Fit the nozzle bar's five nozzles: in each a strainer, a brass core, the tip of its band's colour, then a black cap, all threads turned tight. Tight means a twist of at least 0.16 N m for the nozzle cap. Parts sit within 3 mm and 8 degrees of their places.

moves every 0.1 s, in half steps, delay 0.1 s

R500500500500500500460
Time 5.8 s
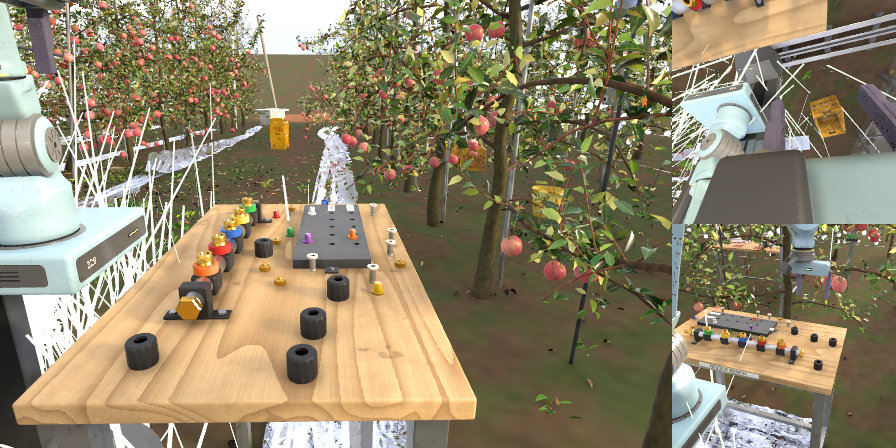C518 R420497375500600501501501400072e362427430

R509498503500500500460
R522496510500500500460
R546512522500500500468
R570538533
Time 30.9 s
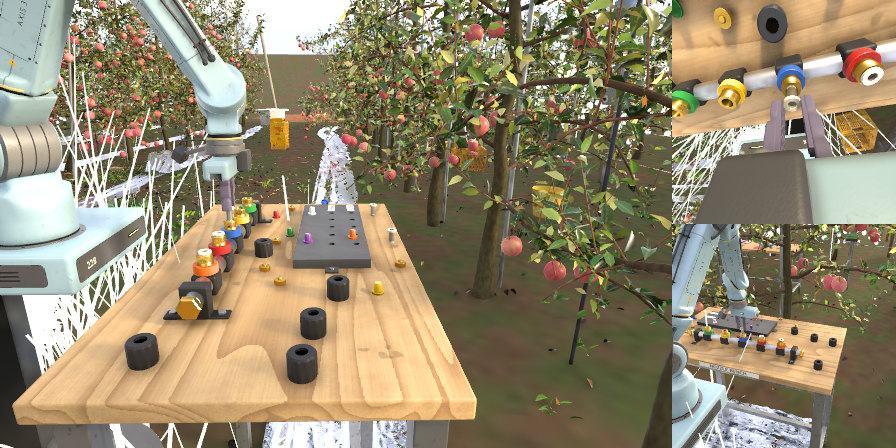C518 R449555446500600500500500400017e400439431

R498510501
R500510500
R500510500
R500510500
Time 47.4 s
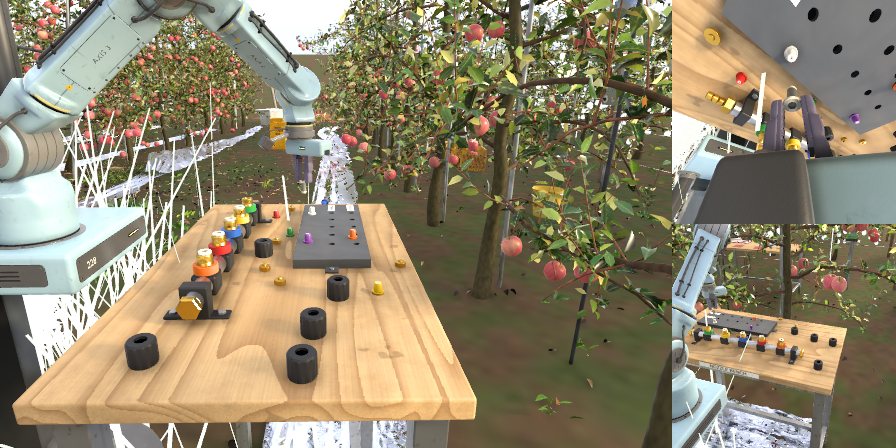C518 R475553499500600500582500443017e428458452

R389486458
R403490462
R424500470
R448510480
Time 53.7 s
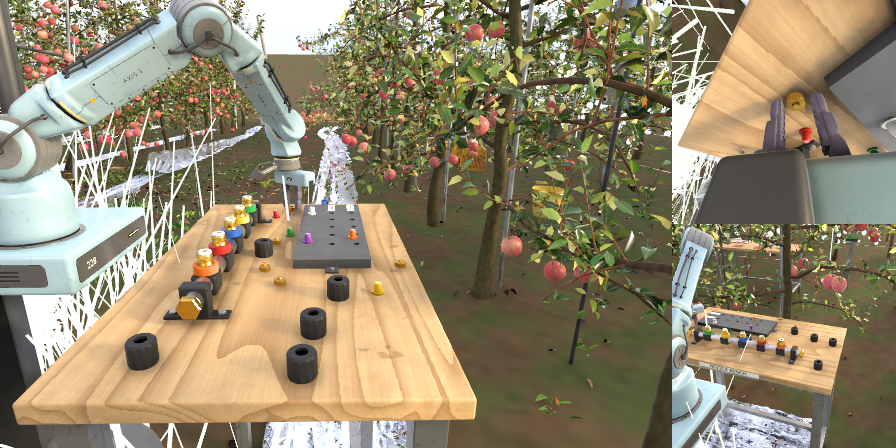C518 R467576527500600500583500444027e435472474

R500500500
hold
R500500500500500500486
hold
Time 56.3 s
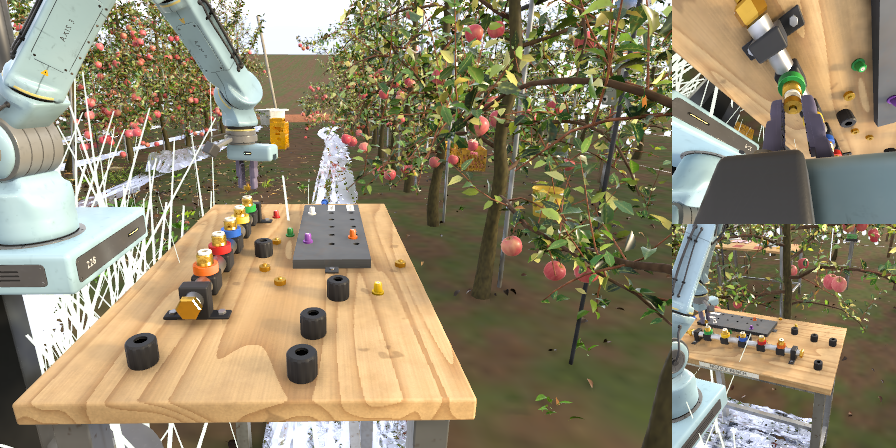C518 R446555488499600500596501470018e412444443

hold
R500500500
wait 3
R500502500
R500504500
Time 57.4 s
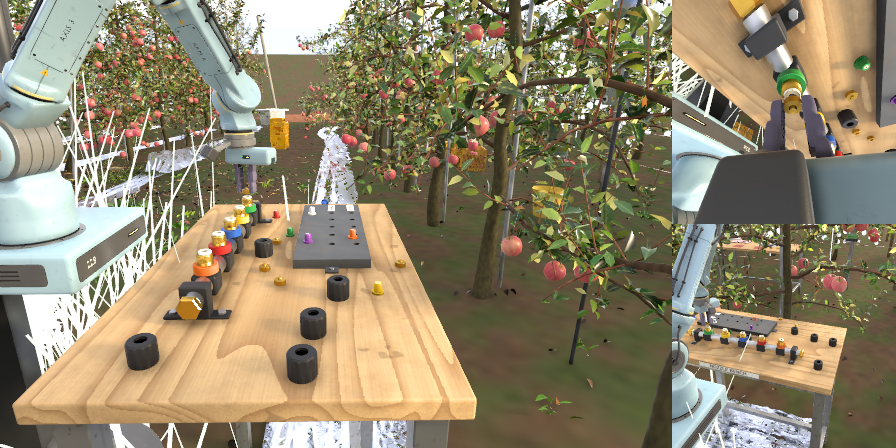C518 R446556488500600500596501471018e413445443

R500508500
R500506500
hold
hold
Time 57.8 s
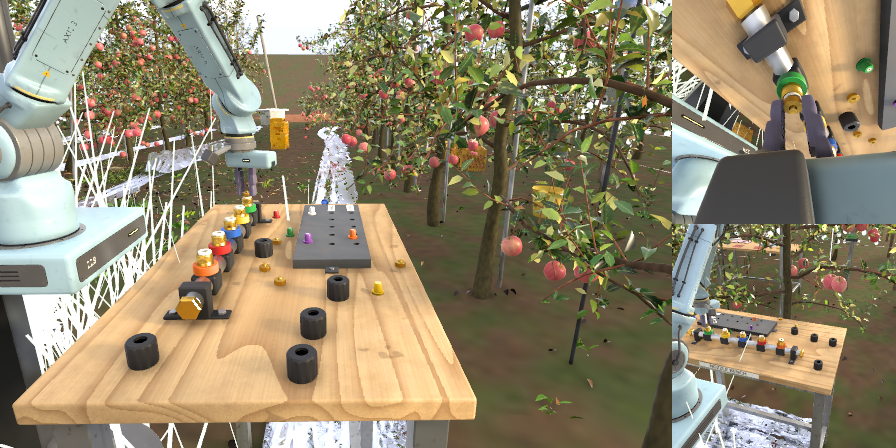C518 R446558488499600500596501471018e414446444

R500500500500500500510
R500500500500500500509
hold
hold
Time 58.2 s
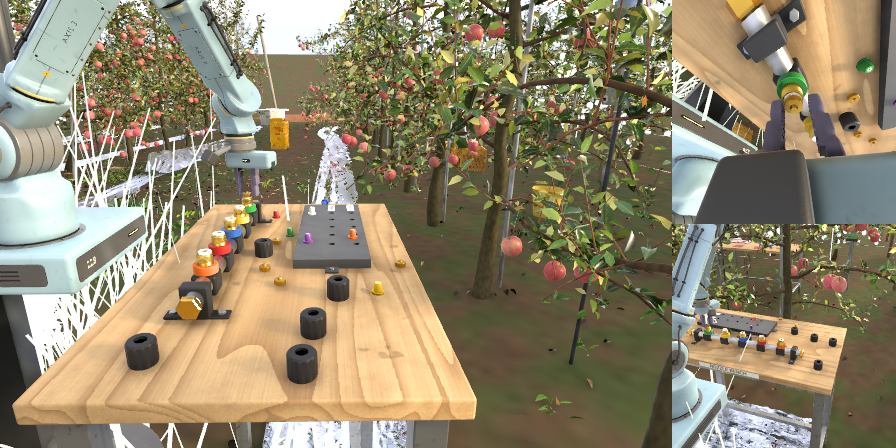C518 R446558488500600500596501471027e414446444

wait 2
R498496501
R496490501
R501476496500498500503
R510466484500496500500
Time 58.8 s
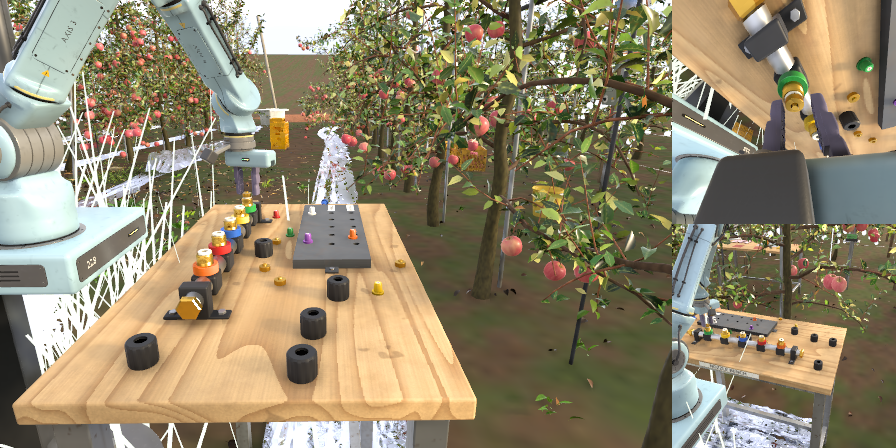C518 R446557488500600500596501471027e413445444

R531478455500488500500
R551500426500480500500
R565522412500476500500
R564538412500472500500e534546433
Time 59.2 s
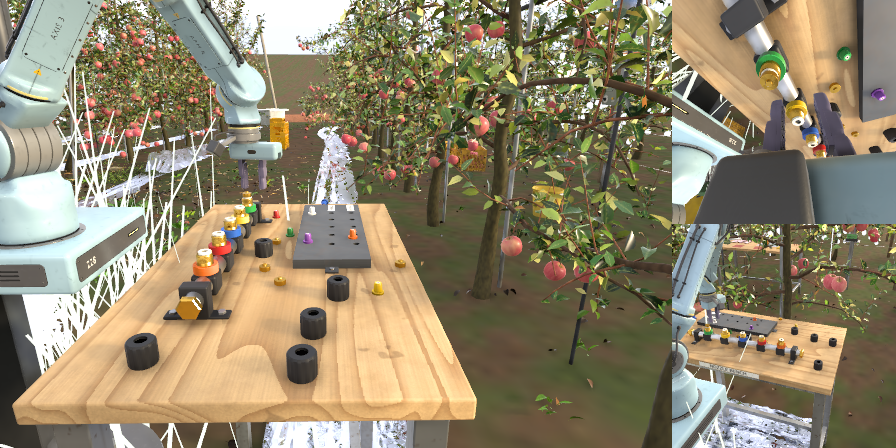C518 R452553479500600500598500479030e411445436

R552552428500474500500
R538560445500480500500
R522556470500486500500
R509546489500492500500
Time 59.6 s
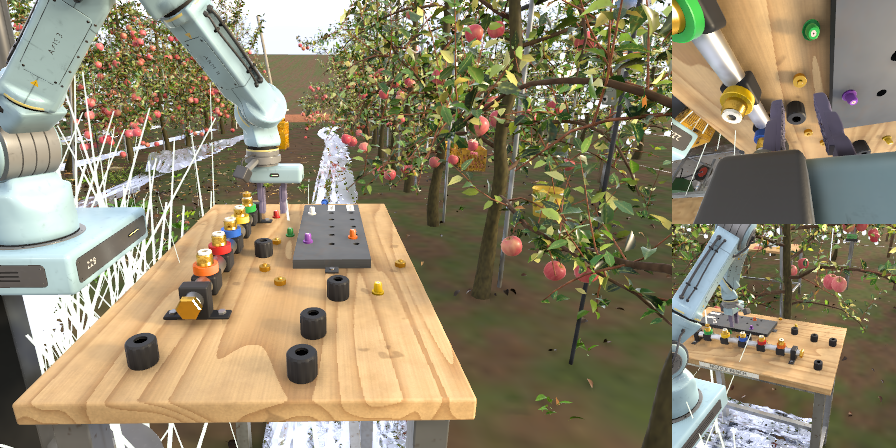C518 R463563463499600501600501497030e419455425

R501526498
hold
R500500500
hold
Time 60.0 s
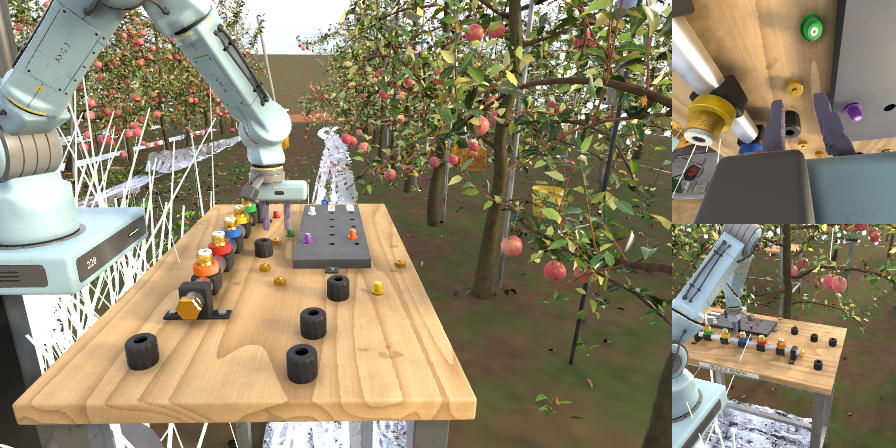C518 R464570461499600501600501501030e423459424

hold
R500516500
R502532499
R504536501
R504526501
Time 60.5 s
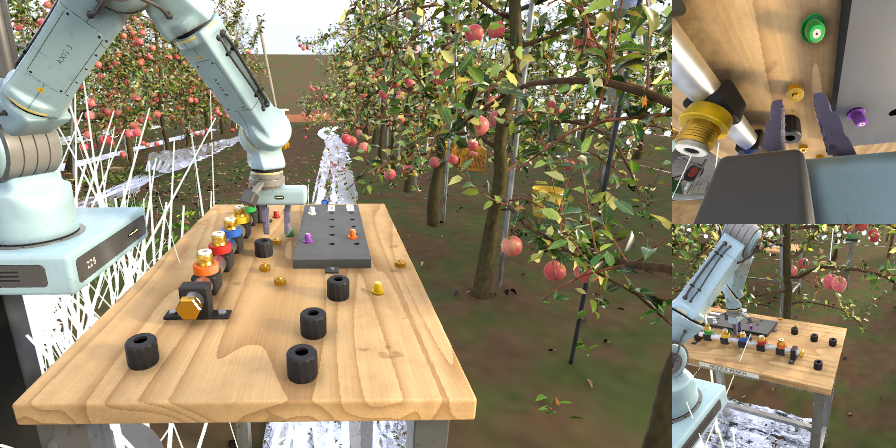C518 R464573461499600501600501501030e425461425

R502514499
hold
hold
hold
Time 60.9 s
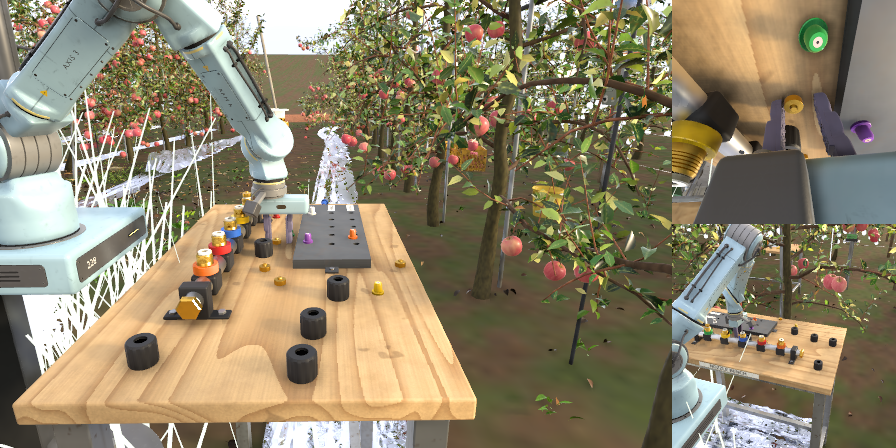C518 R465577461499600501600501501030e427463425

R500500500500500500483
hold
hold
hold
hold
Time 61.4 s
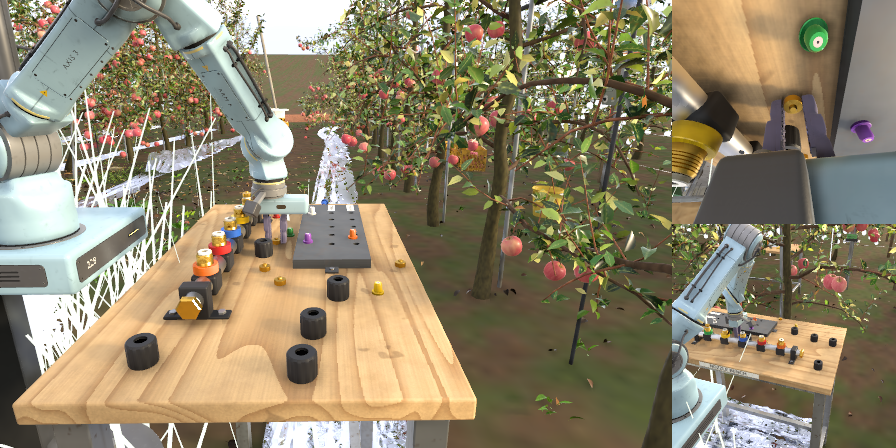C518 R465577461499600501600501501019e427463425

hold
hold
R500500500500500500490
hold
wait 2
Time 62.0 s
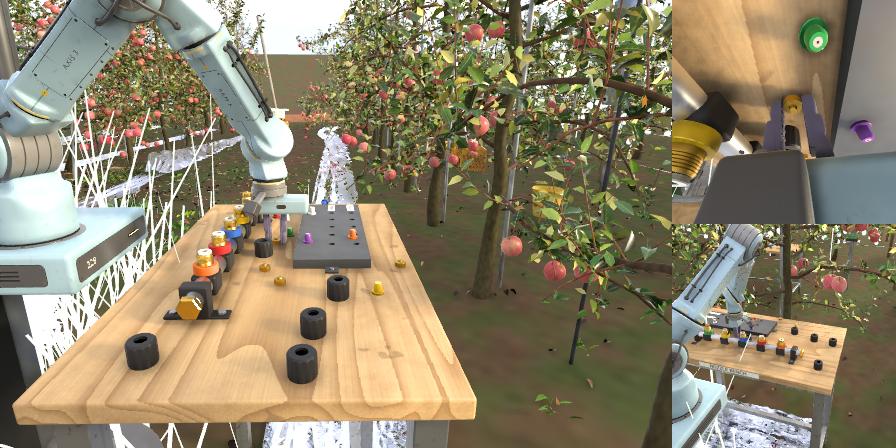C518 R465577461499600501600501501018e427463425

hold
R500482500
R498462501
R492440502
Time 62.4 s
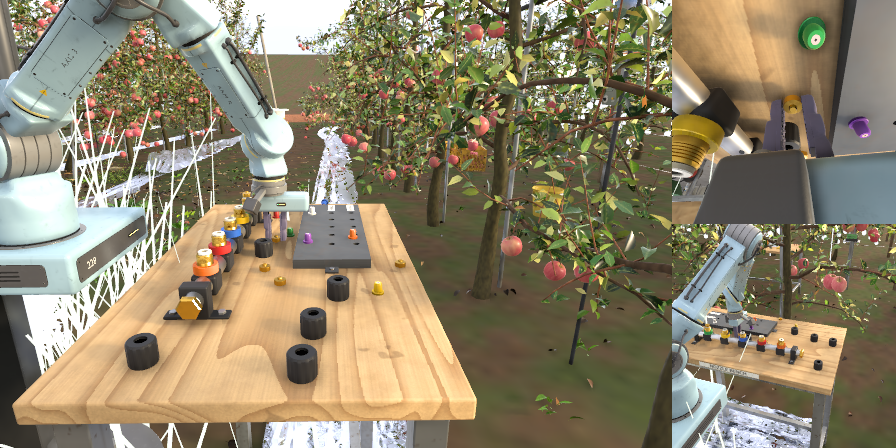C518 R465574461499600501600501501018e426462425

R485424505
R465418508
R445428512e435444500
R435452513e443454505
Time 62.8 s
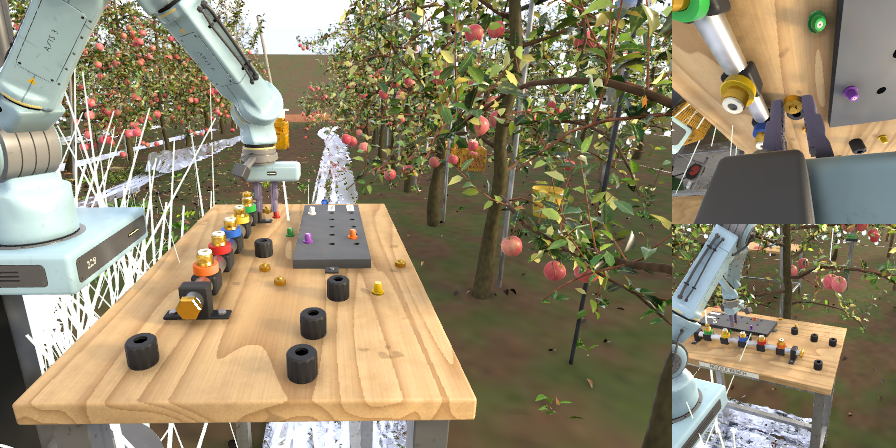C518 R459559463500600501600500501018e416452425

R435476513e457464509
R452496512
R469508507
R484510503
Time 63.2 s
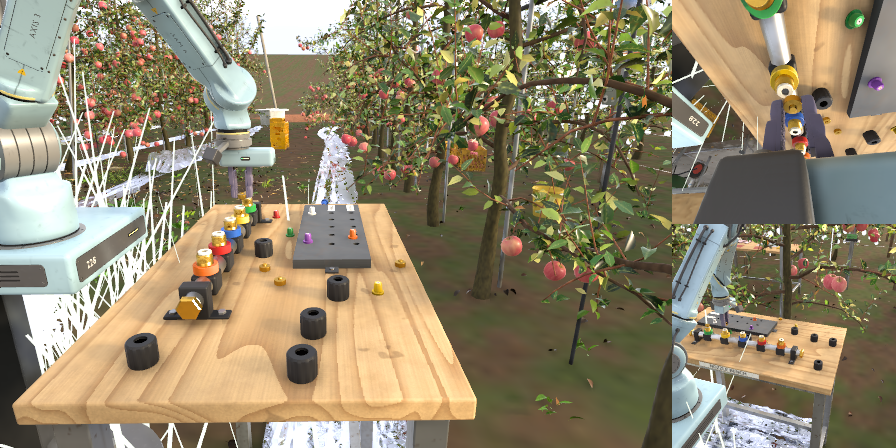C518 R448554465499600501600500501018e406444427

hold
hold
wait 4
R500502500
R501504502
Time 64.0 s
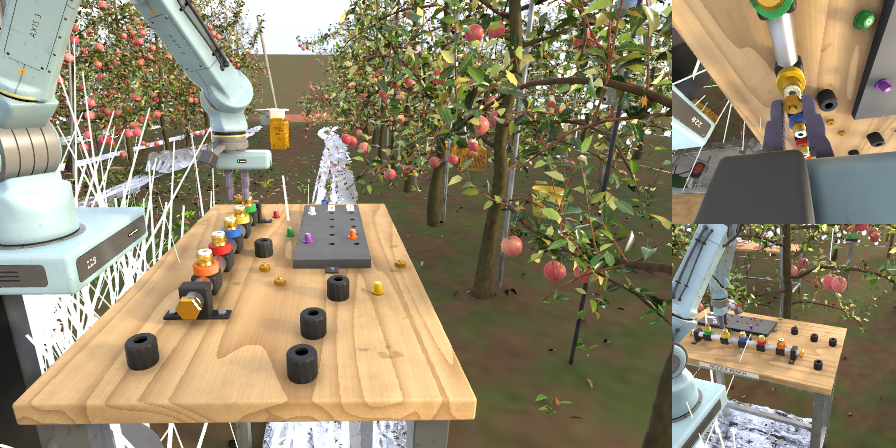C518 R446555465499600501600501501018e406444427

R501506502
R502508499
R499510498
R500510500
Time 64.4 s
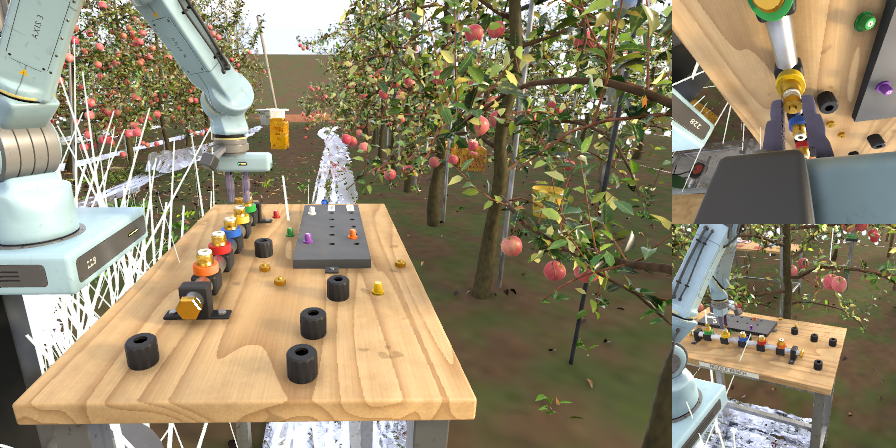C518 R446556466499600501600501501018e407444427

R500508500
R500504500
R498502501
hold
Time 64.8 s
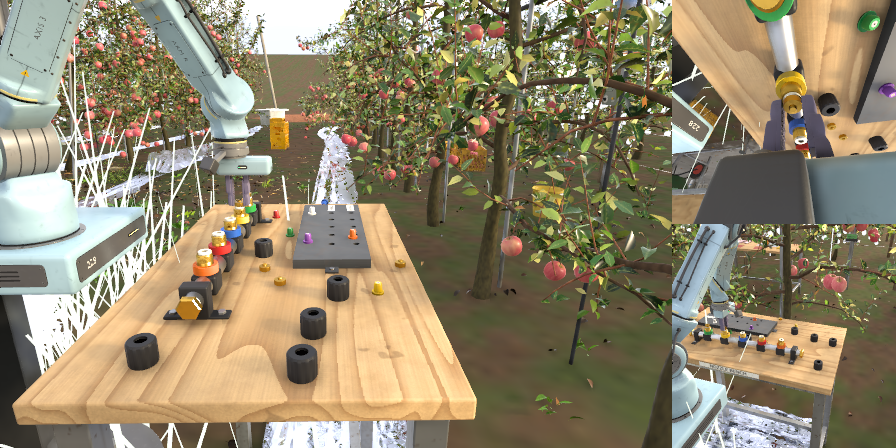C518 R446558466499600501600501501018e409445427

hold
hold
R500500500500500500510
R500500500500500500509
hold
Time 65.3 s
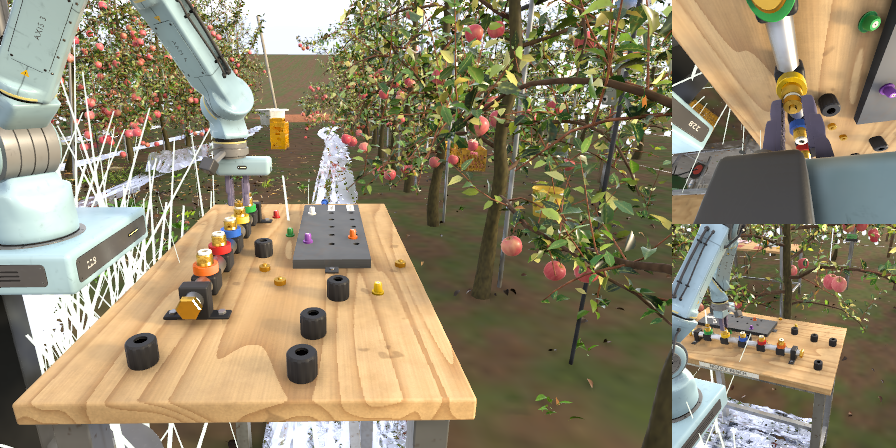C518 R446558466499600501600501501021e409445428

hold
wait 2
R498496501
R498490499
R501478498500500500503
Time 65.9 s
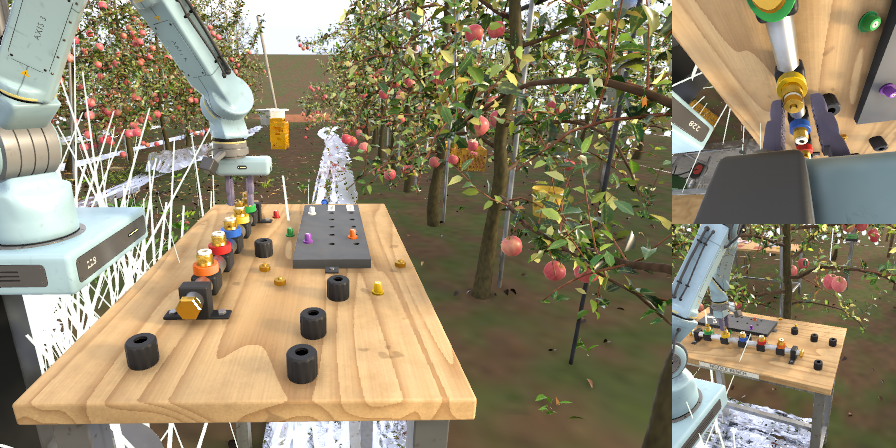C518 R446558466499600501600501501027e408445428

R515468494
R546472480
R578488466
R598506456
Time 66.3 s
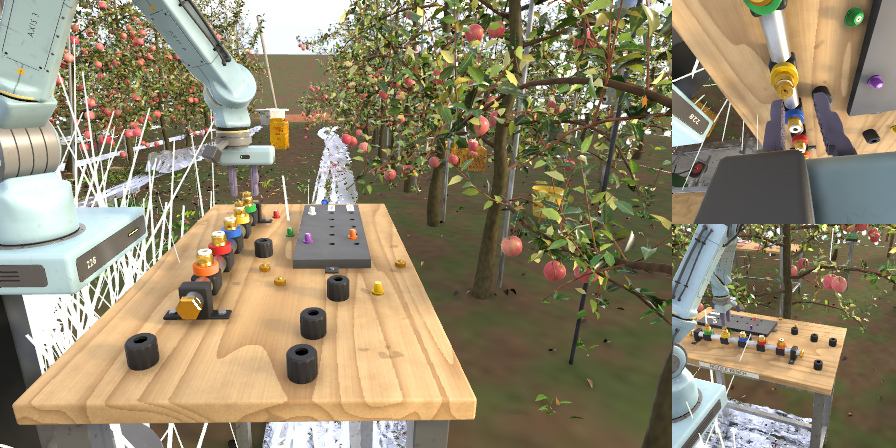C518 R450552464500600501600500501030e406444426

R601516455
R603522455e555560473
R605524454e555564475
R603524455e556564483
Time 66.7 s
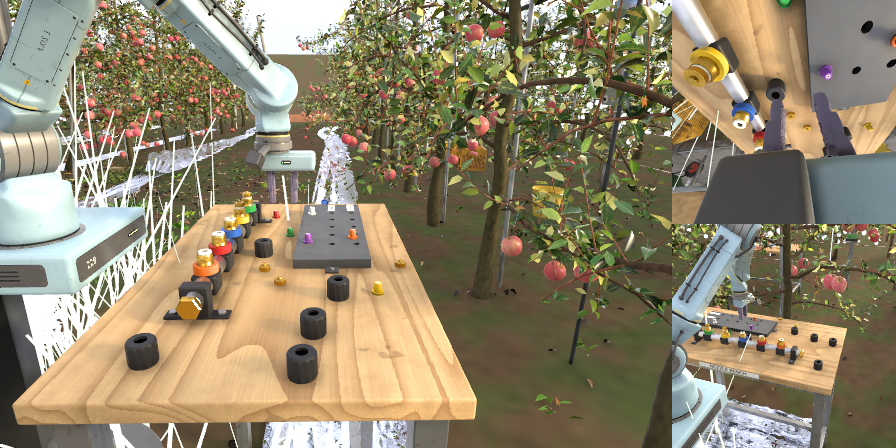C518 R472555454499600501600501501030e416454420

R606524456e555566490
R606524456e553570497
R603524455e553574503
R601524455e553578509
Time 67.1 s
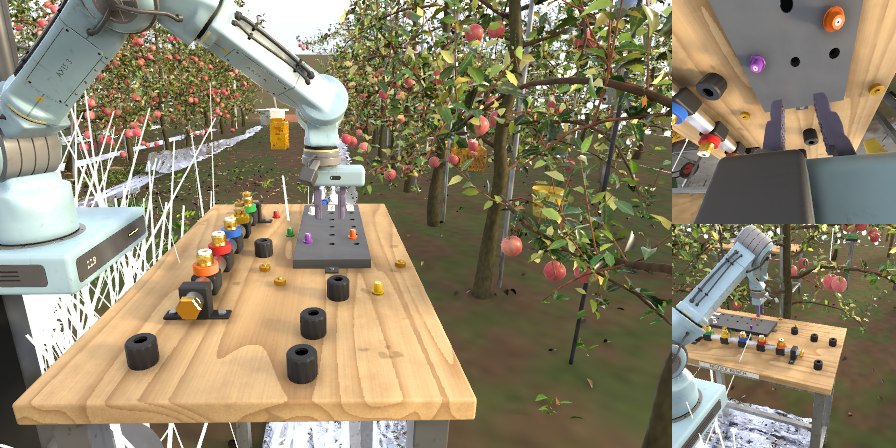C518 R494560444499600501600501501030e429469417

R602524457e555584517
R591526462e551584522
R576524469e543580527
R556524477
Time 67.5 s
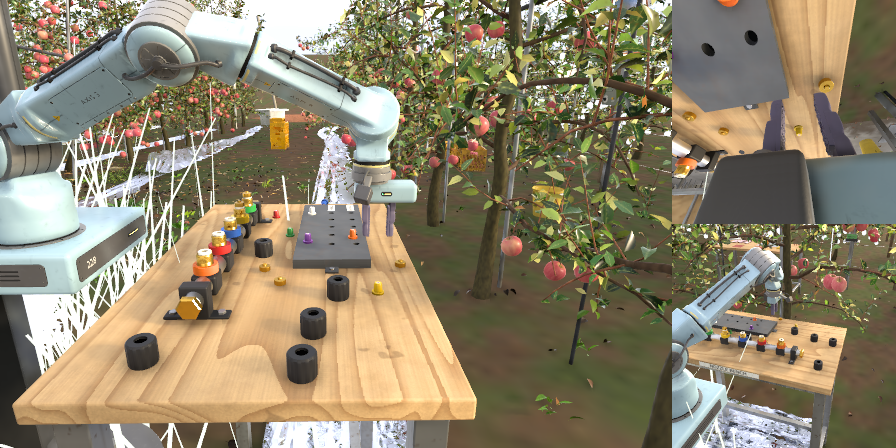C518 R515566435499600501600501501030e440487420

R535524485
R517516493
hold
hold
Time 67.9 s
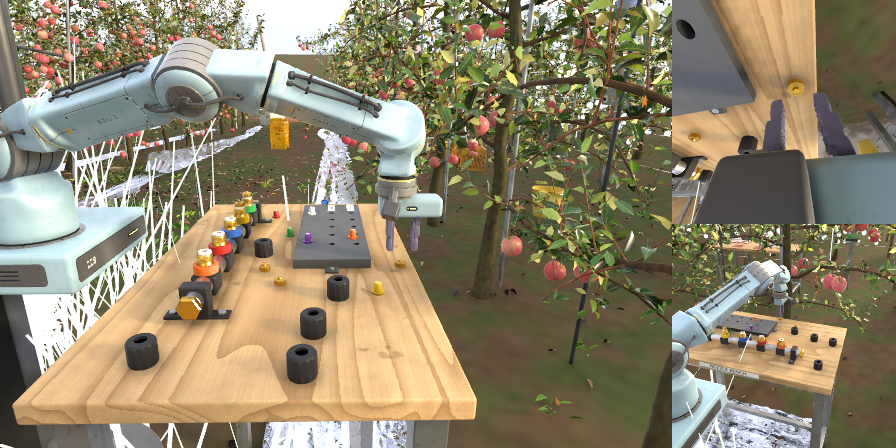C518 R524570431499600501600501501030e445498424

hold
hold
R500516500
R502532501
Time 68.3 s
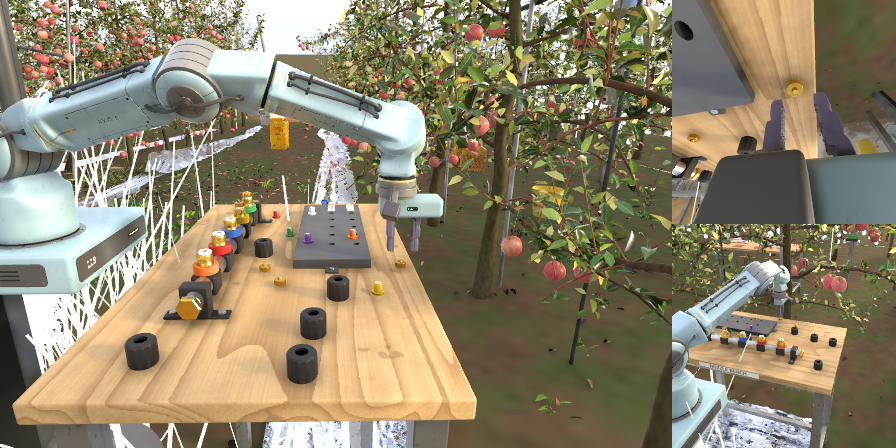C518 R524570431499600500600501501030e445498424

R504536501
R504526501
R502514499
hold
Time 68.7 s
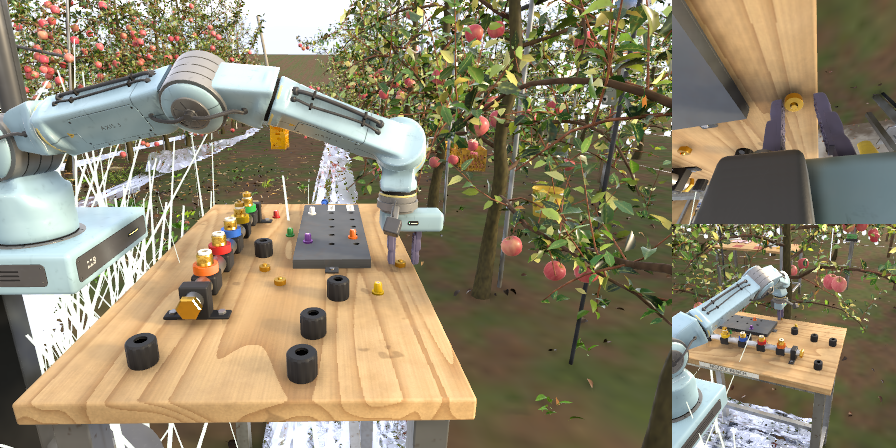C518 R524577431499600501600501501030e447502425

hold
hold
R500500500499500498483
hold
hold
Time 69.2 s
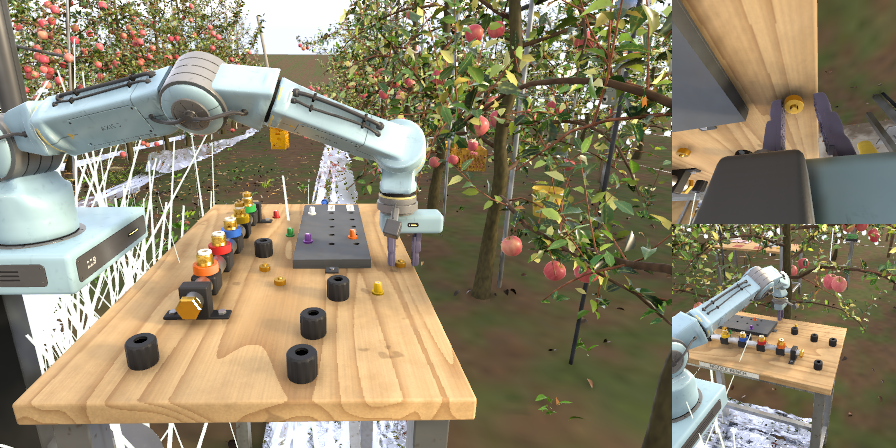C518 R524577431500600500600500501029e447502424

hold
hold
hold
R500500500501500502490
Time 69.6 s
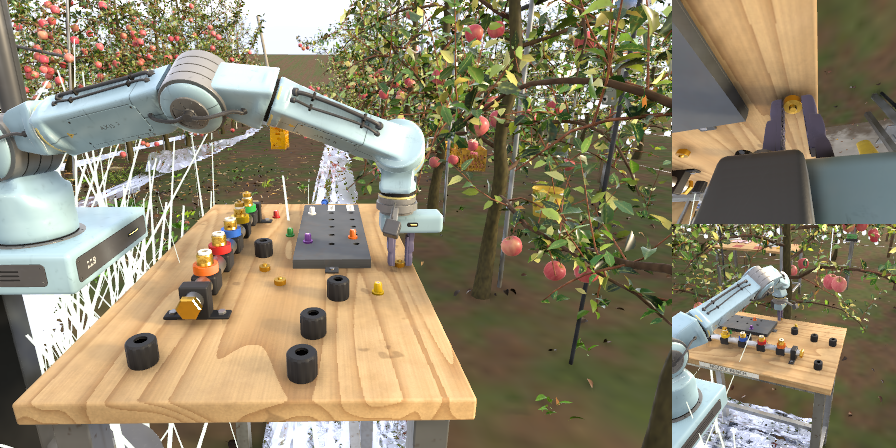C518 R524577431500600500600500501018e446502424

hold
hold
hold
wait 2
R494480502
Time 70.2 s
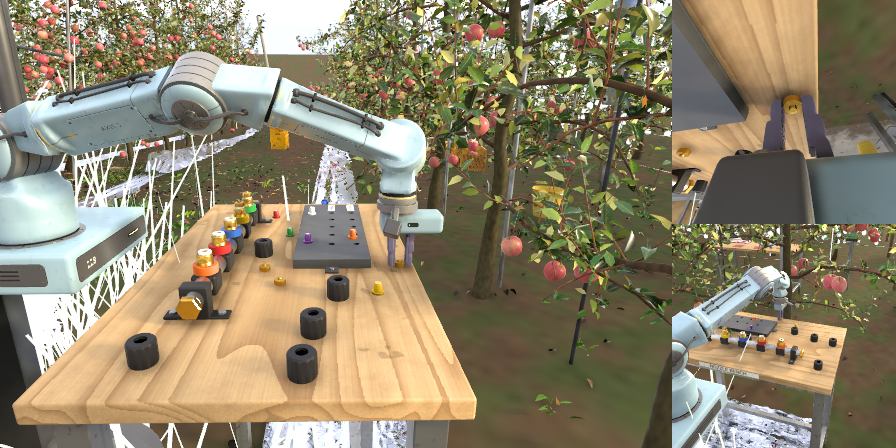C518 R524577431499600501600501501018e447503425

R484460503
R458454506499498498500
R434460509
R419464514
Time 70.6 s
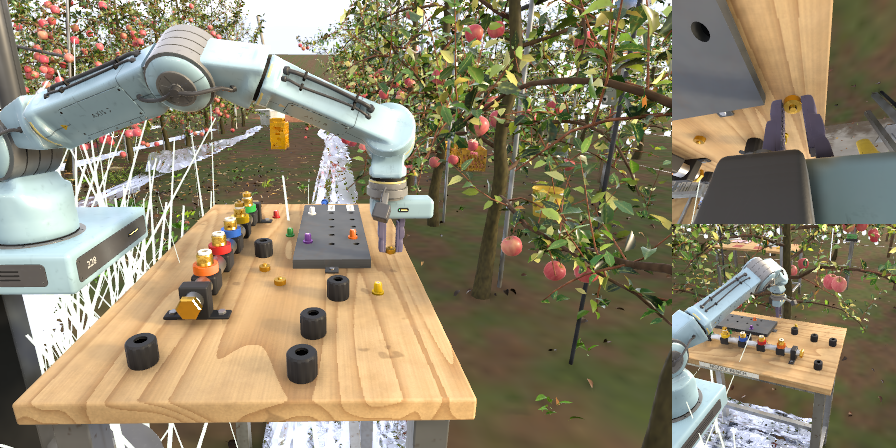C518 R518570432500600500600500502018e443494422

R406470515e445418462
R396474516501498502500
R388474517
R383474520501498502500
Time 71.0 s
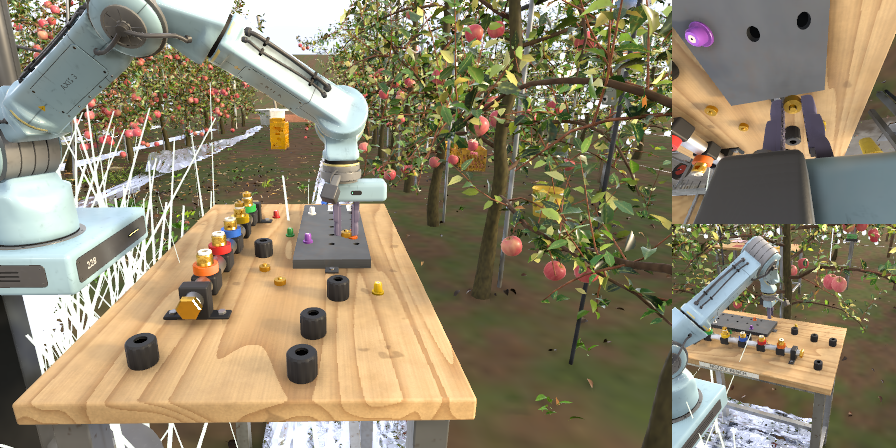C518 R498563435500600500600500503018e431475414

R381474521501498502500
R380474519e427428493
R380474519500498500500e426432497
R382476518
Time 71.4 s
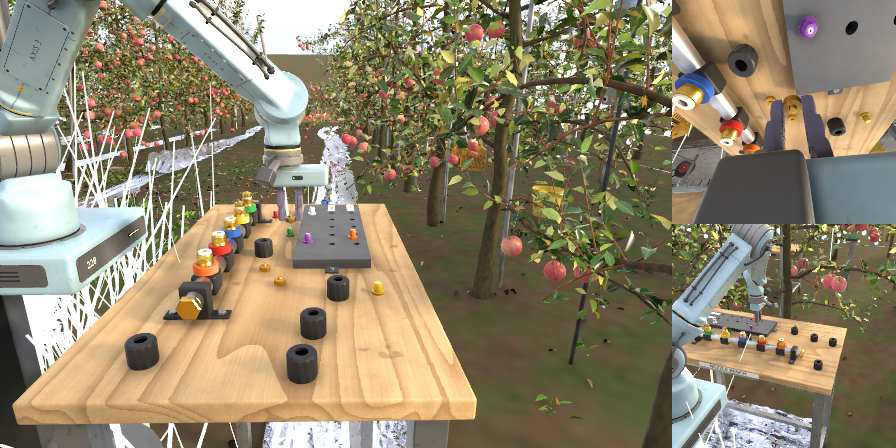C518 R472558440500600500600500504018e416458412

R393478519501498502500
R409486517
R434498511
R456508507
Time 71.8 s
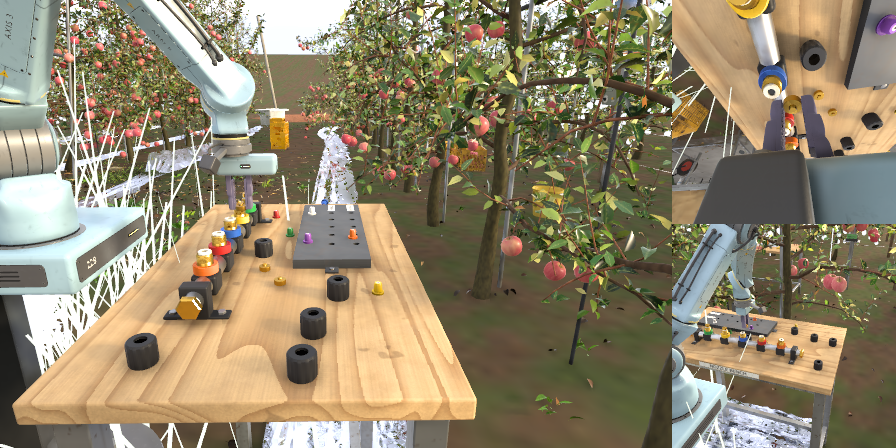C518 R450554444500600500600500505018e402445415

R480508504
hold
hold
hold
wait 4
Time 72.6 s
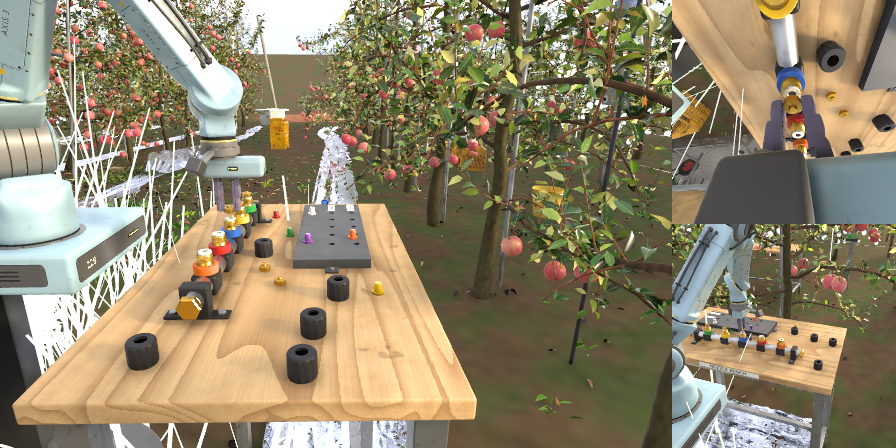C518 R447555444499600501600501505018e399443416

R500502500
R500506500
R500508500
R500508500
R500508500
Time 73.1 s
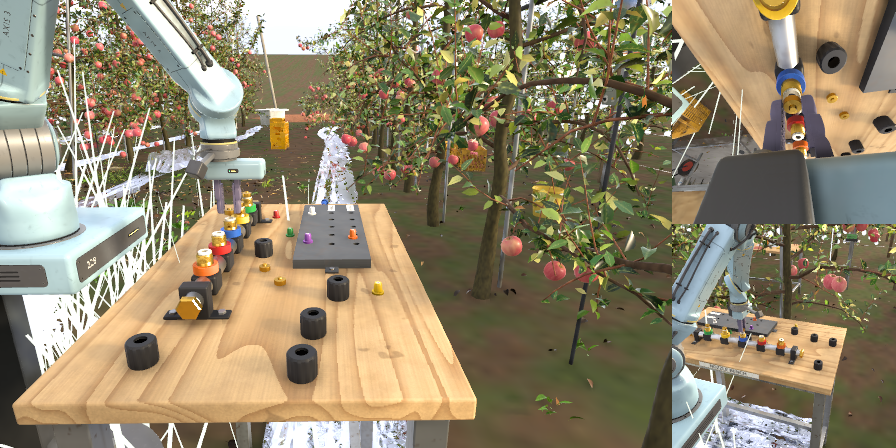C518 R447556444499600501600500505018e400444416

R500508500
R498506501
R498504501
hold
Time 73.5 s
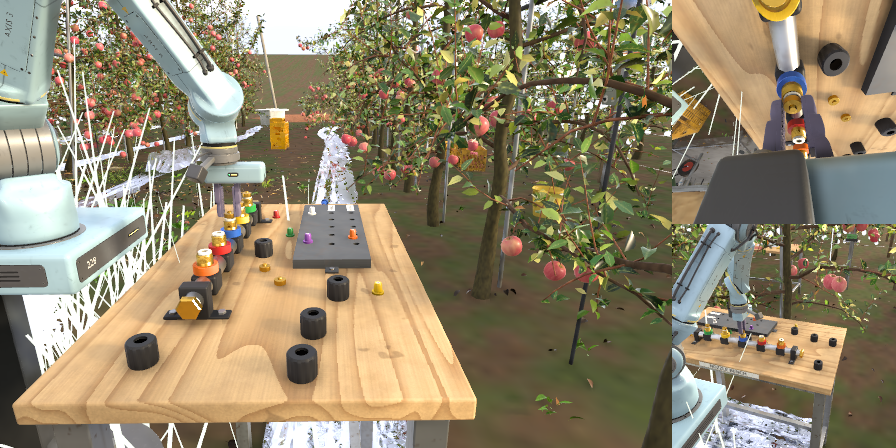C518 R446558444499600501600501505018e401445416

hold
R500500500500500500510
R500500500500500500509
hold
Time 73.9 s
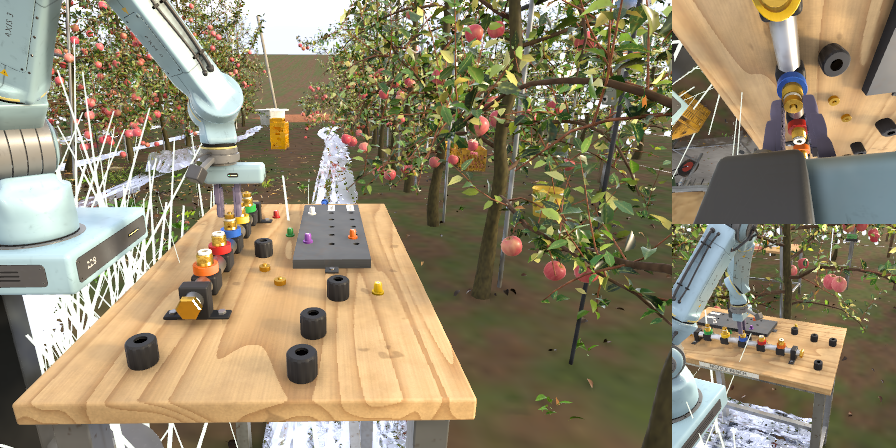C518 R446558444499600501600501505023e401445416

hold
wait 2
R498496501
R498490499500500500503
R499478496
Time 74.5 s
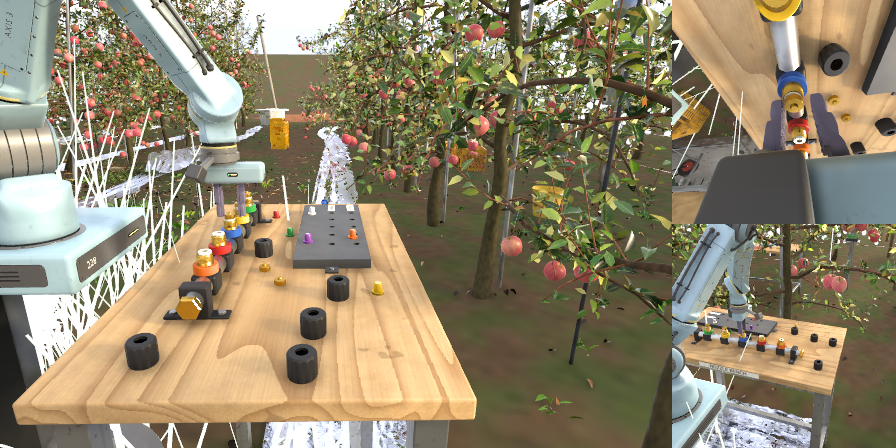C518 R446557444499600501600501505027e401445416

R508470491
R531478470500498500500
R554498449500496500500
R564524435500496500500e531544451
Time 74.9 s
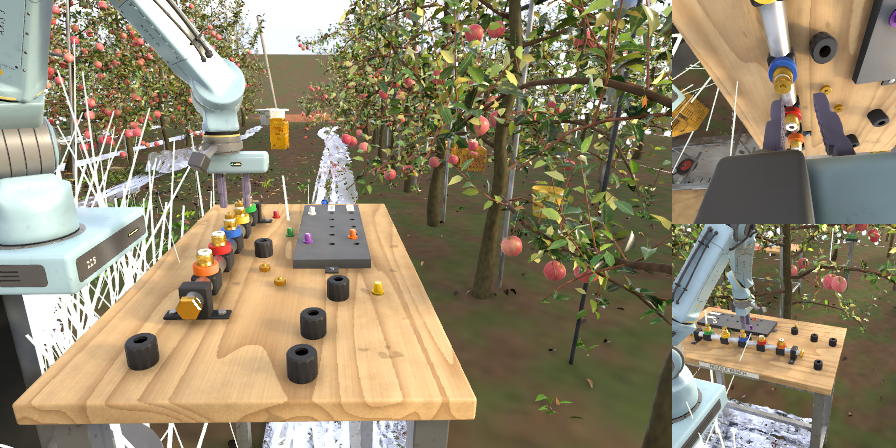C518 R450553440500600501600500506030e398443414

R563542437500496500500
R550556450500496500500
R532560467
R516554485499498498500
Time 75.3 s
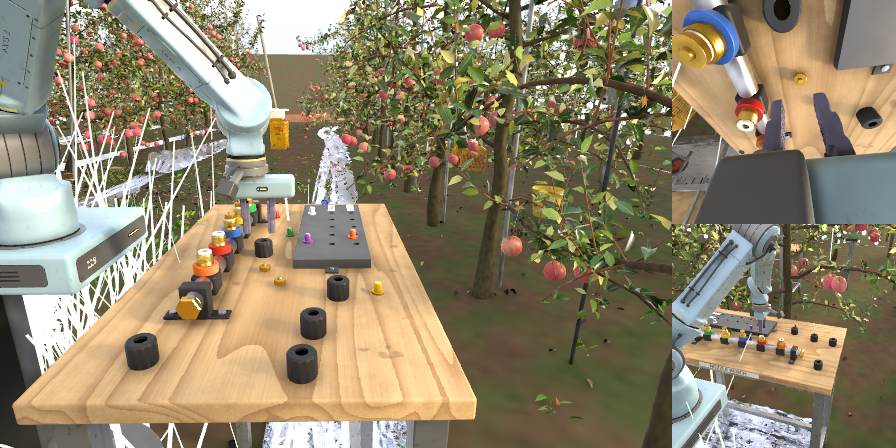C518 R462562428499600501600501509030e406454405

R507542494
R501522498
hold
hold
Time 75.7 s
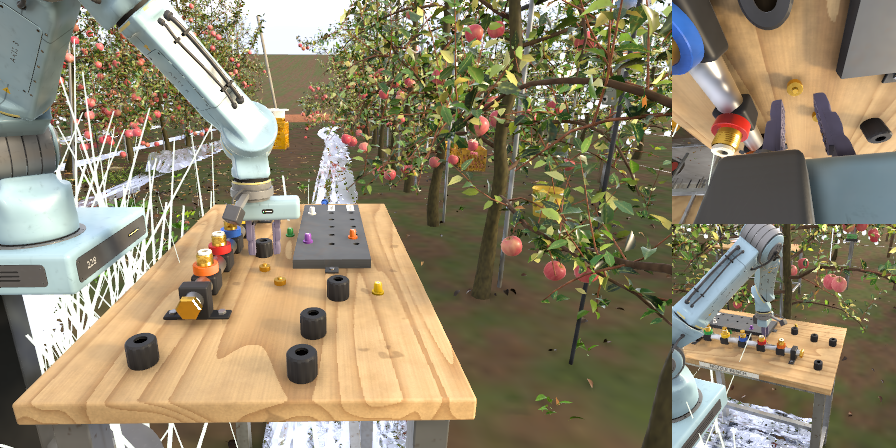C518 R464570426500600501600500510030e411460403

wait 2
R500518500
R502534501
R504536501
R504526501
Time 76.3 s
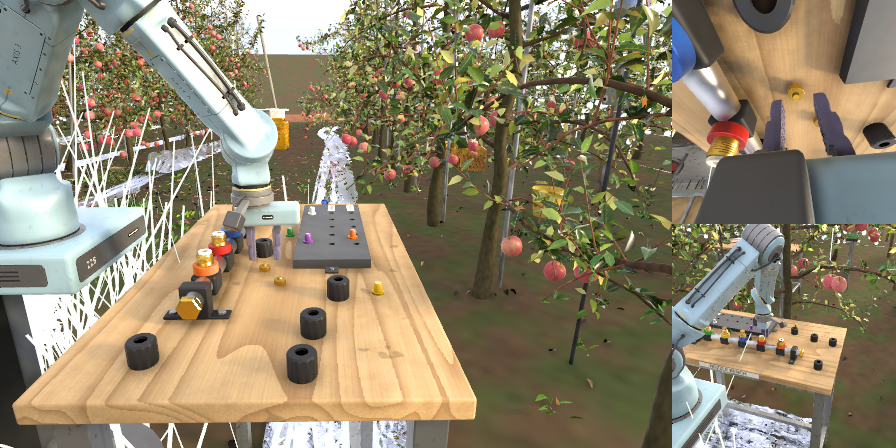C518 R464573427500600501600500510030e414462403

R502514499
hold
hold
hold
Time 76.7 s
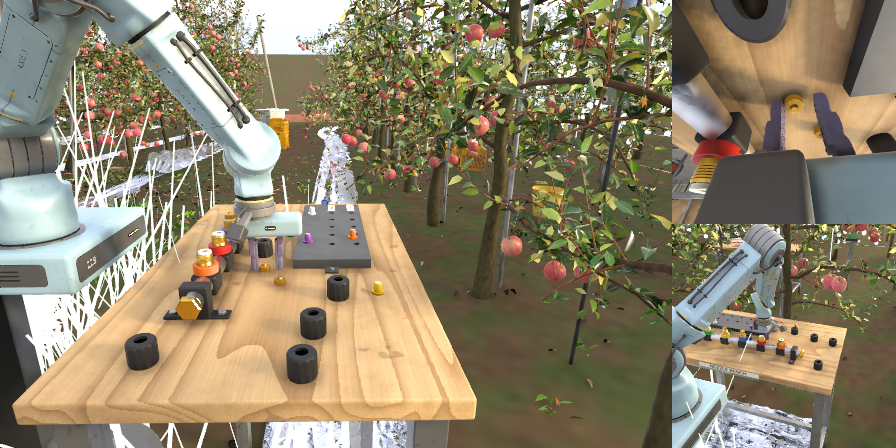C518 R464577427500600501600500510030e416464403

R500500500500500500483
hold
hold
hold
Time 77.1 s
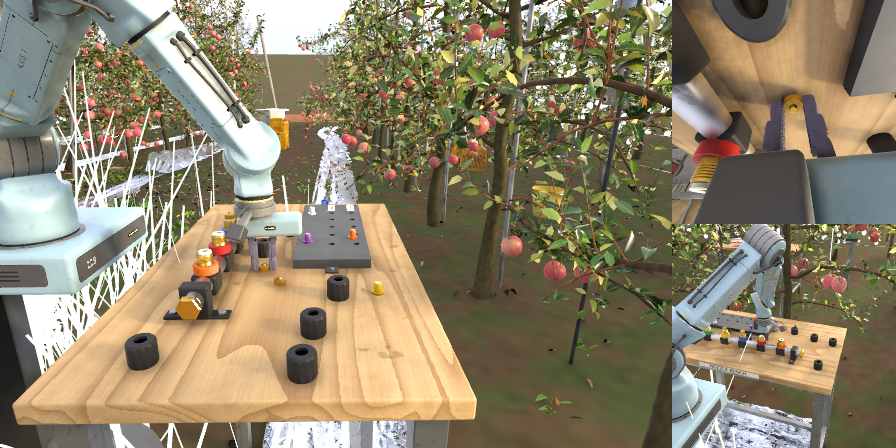C518 R464577427500600501600500510019e416464403

hold
hold
R500500500500500500490
hold
hold
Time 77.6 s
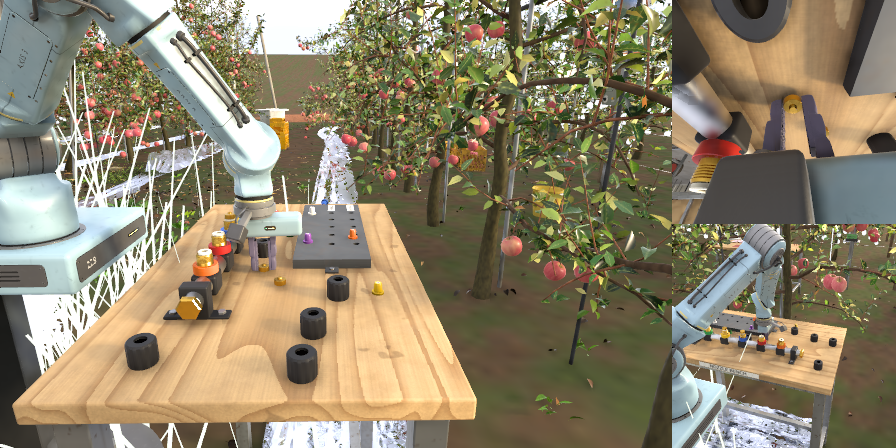C518 R464577427500600501600500510018e416464403

hold
hold
R500482500
R500460500
R493436498
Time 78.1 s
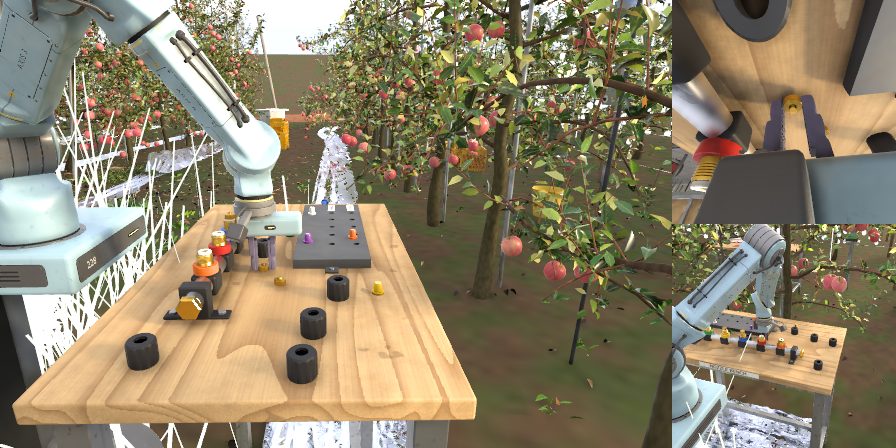C518 R464576427500600501600500510018e415463403

R484420496e446454501
R464414492e431446500
R447420489
R433444486
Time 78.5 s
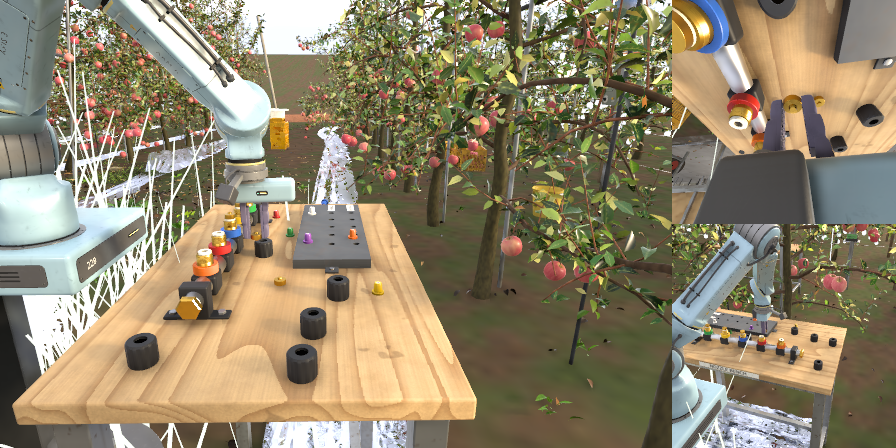C518 R461560426500600501600500510018e404453404

R435476486
R455504490
R475520495
R491518498
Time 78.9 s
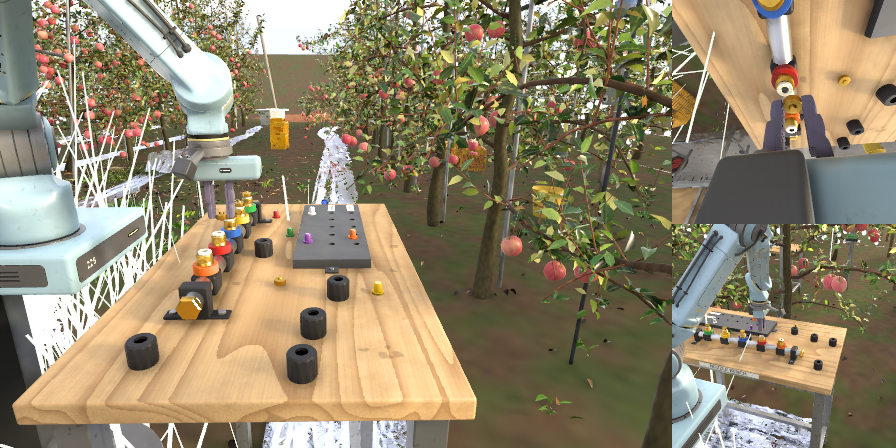C518 R448553423500600501600500510018e391445405

hold
hold
hold
hold
hold
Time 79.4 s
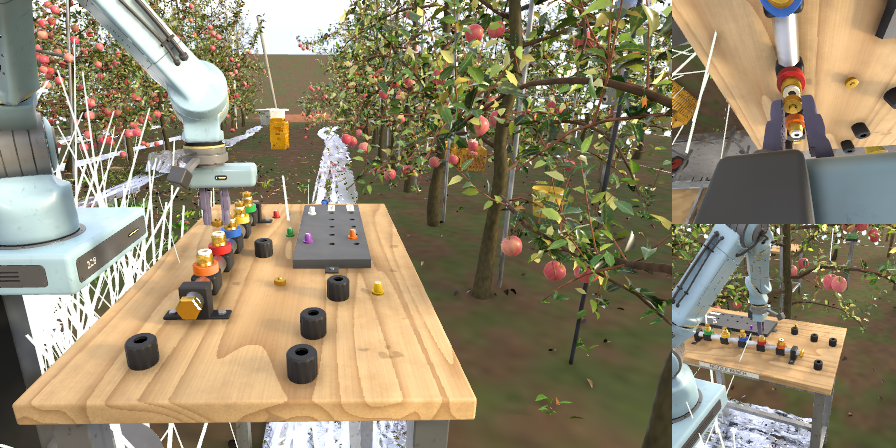C518 R447555423500600501600500510018e392445404

hold
R500502500
R500506500
R500508500
R500508500
R500508500
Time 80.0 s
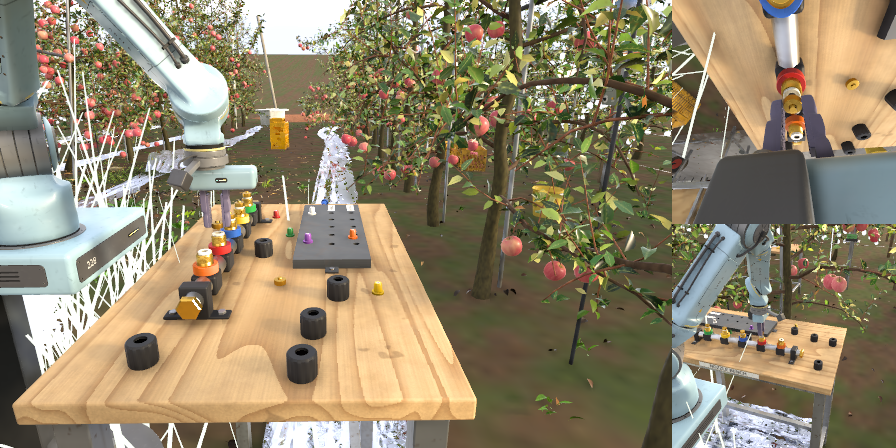C518 R447556423500600501600500510018e393446404

R500508500
R499508498
R499506498
R500504500
